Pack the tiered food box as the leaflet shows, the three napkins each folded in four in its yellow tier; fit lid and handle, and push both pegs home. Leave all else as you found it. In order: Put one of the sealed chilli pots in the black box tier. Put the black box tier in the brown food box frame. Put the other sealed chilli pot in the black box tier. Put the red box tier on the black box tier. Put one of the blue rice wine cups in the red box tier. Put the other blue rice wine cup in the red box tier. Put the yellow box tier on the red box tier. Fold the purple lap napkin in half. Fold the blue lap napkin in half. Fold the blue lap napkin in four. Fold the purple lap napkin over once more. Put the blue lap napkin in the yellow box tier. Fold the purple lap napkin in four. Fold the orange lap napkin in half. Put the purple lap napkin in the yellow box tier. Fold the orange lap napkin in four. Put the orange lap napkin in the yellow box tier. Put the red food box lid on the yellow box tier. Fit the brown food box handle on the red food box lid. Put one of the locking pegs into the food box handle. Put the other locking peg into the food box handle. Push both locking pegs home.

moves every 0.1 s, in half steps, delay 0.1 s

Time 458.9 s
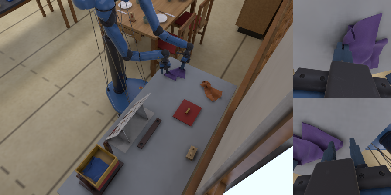C555 R544867574503600498402503483033e463806572 L588878597481594471448466422002e528803645

R511522510502496503500
R507518507502498503500
R505512504501498502500
R504506502
hold
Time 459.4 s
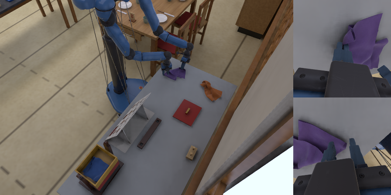C555 R546872576500600500402500480033e467805572 L588878597481594471448466422002e528803645

hold
hold
R498500501501500494500
R498500501503500489500
R497502499504500483500
R497502499505500478497
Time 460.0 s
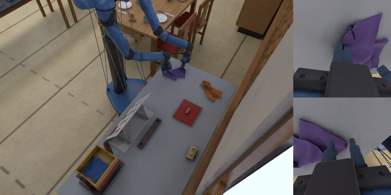C555 R546873576506600501402506480033e462807572 L588878597481594471448465422002e528803645

R497502499506500472500
R497502499507500470500
R496504500507500470500
R497502499507500470500
R497500499507500470500
